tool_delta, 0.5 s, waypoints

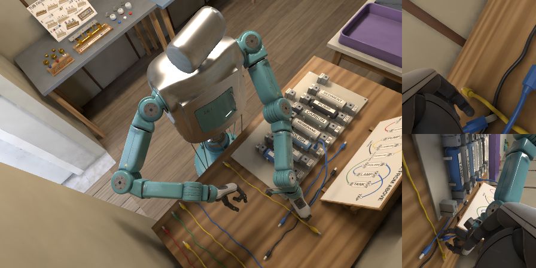R -34 964 185, 48 71 -52, 73 0 68, 18, tips 15 24 124, 15 71 126, 7 44 74. L 223 1119 174, 23 97 1, -45 9 89, 18, tips 15 -24 124, 15 -70 125, 7 -44 74. Base. Camera 1147, -18 87 47, 98 20 0

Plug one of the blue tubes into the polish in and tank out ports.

R500500500t500500500i500501500m500500500 L500500501498506504493t500495500i500504500m500501500 B500500500
